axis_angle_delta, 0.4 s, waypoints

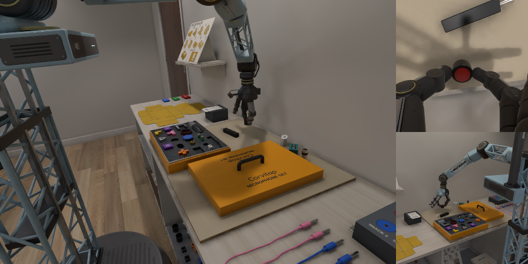R 804 257 842, 1 1 -100, 5 100 1, 32, tips 0 -28 176, 30 116 164, 0 27 179, -30 116 165. Base. Camera 353 -745 1242, 17 91 -39, 97 -22 -9

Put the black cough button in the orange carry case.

position: -11.1 -0.9 2.7; rotation: 0.02 0.03 1.00 12.5; gripper: 1.7; thumb: 0.0 0.4 -0.1; index: 0.0 0.2 -0.2; middle: 0.0 -0.5 -0.1; ring: 0.0 0.3 -0.3
base: 0.0 0.0 0.0
